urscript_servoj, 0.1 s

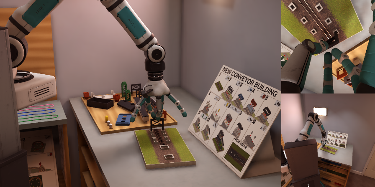R joints 48 37 106 -2 35 -87, 409 -393 89, 1 -3 -100, 76 65 -2, 12, tips 0 -13 147, 101 -33 138, 9 12 147, -8 12 147, -101 -33 138. Torso joints 763. Base. Camera -912 -1141 661, 81 50 -30, 52 -85 -2
servoj([0.8376, 0.6377, 1.8569, -0.0291, 0.6158, -1.5221])
rq_move(236)
set_thumb([0.000, -0.013, 0.147])
set_index([0.101, -0.033, 0.138])
set_middle([0.009, 0.012, 0.147])
set_ring([-0.008, 0.012, 0.147])
set_little([-0.101, -0.033, 0.138])
set_torso([0.763])
set_base([0.000, 0.000, 0.0000])

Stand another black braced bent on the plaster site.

servoj([0.7946, 0.6070, 1.8625, -0.0234, 0.6411, -1.4884])
rq_move(231)
set_thumb([0.000, -0.014, 0.147])
set_index([0.109, -0.035, 0.132])
set_middle([0.009, 0.013, 0.147])
set_ring([-0.009, 0.013, 0.147])
set_little([-0.109, -0.035, 0.132])
set_base([0.000, 0.000, -0.0003])
